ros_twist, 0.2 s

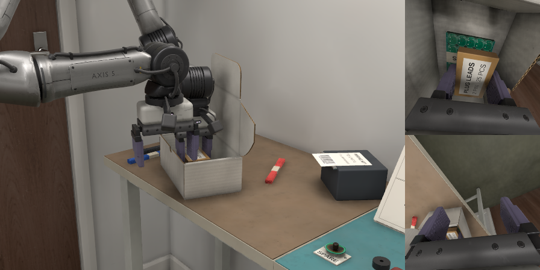R 225 -322 150, 0 0 -100, -95 -30 0, 92. L 278 -97 66, -1 0 -100, -95 -30 1, 53. Base. Camera 277 -1170 480, 2 95 -32, 100 -2 0

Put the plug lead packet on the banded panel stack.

right_twist: {linear: {x: 0.000, y: 0.000, z: 0.000}, angular: {x: 0.00, y: 0.00, z: 0.00}}
right_gripper: {position: 0.092}
left_twist: {linear: {x: -0.003, y: -0.001, z: -0.100}, angular: {x: 0.00, y: 0.00, z: 0.00}}
left_gripper: {position: 0.047}
cmd_vel: {linear: {x: 0.000, y: 0.000}, angular: {z: 0.00}}
